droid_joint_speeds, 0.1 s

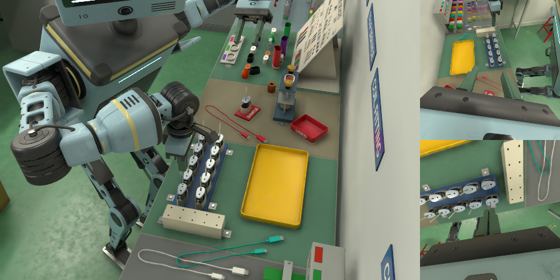R joints 137 37 -92 111 104 -92 49, 462 -142 942, -1 0 -100, 42 -91 -1, 1. L joints 153 91 -88 129 -43 69 137, 364 263 1093, 23 -76 -61, -97 -14 -20, 50. Torso joints 330. Base. Camera 991 -685 1720, -46 57 -67, 78 63 0

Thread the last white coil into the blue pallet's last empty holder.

[-0.05, 0.01, -0.02, 0.02, -0.06, 0.04, 0.01, 1.00, 0.00, 0.00, 0.00, 0.00, 0.00, 0.00, 0.00, 0.54, 0.000, 0.000, 0.000, 0.00]
